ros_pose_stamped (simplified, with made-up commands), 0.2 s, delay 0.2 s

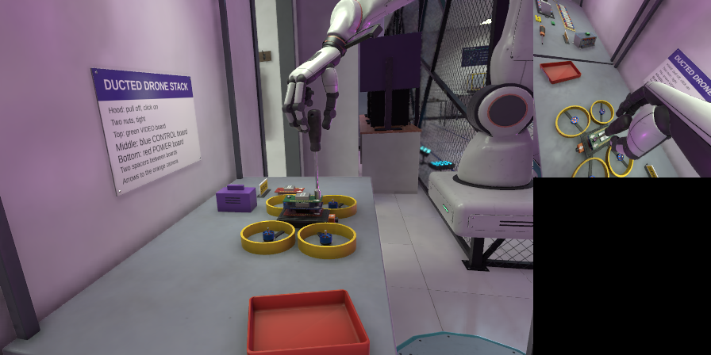R 492 69 1143, -1 1 -100, 77 63 0, 46, tips 21 33 176, 34 101 178, 9 100 178, -14 57 92, -30 54 82. Base. Camera 383 887 1215, 28 -93 -25, -96 -27 -8
pose: {position: {x: 0.4920, y: 0.0687, z: 1.1427}, orientation: {x: -0.429, y: -0.903, z: -0.005, w: 0.006}}
gripper: {position: 0.0463}
thumb: {thumb_x: 0.0211, thumb_y: 0.0328, thumb_z: 0.1763}
index: {index_x: 0.0336, index_y: 0.1007, index_z: 0.1783}
middle: {middle_x: 0.0088, middle_y: 0.1001, middle_z: 0.1778}
ring: {ring_x: -0.0137, ring_y: 0.0570, ring_z: 0.0924}
little: {little_x: -0.0300, little_y: 0.0543, little_z: 0.0822}
base: {forward: 0.0000, left: 0.0000, turn_left: 0.000}

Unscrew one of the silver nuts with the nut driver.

pose: {position: {x: 0.4908, y: 0.0679, z: 1.1424}, orientation: {x: -0.591, y: -0.807, z: -0.002, w: -0.002}}
gripper: {position: 0.0367}
thumb: {thumb_x: 0.0211, thumb_y: 0.0368, thumb_z: 0.1763}
index: {index_x: 0.0336, index_y: 0.0947, index_z: 0.1783}
middle: {middle_x: 0.0088, middle_y: 0.0951, middle_z: 0.1778}
ring: {ring_x: -0.0137, ring_y: 0.0568, ring_z: 0.0935}
little: {little_x: -0.0300, little_y: 0.0553, little_z: 0.0843}
base: {forward: 0.0001, left: -0.0002, turn_left: 0.000}
